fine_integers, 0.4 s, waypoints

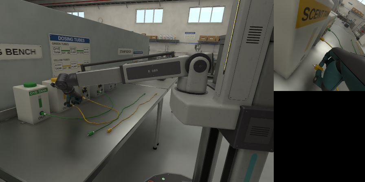R 757 -119 45, 17 -1 -99, -24 -97 -3, 0, tips 18 36 105, 19 59 104, 7 32 69, -8 29 63, -17 31 56. Base. Camera 253 773 443, 9 -96 -27, -99 -11 6
75664,-11876,4459,-30976,3751,-2664,0,1764,3599,10474,1872,5870,10443,703,3200,6949,-758,2883,6329,-1713,3098,5616,0,0,0

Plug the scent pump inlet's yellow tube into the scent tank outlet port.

78696,-12943,4249,-30885,3346,-2627,0,1862,4599,9674,1980,5170,10142,696,3191,6947,-786,2896,6247,-1640,3101,5699,-5,-8,0
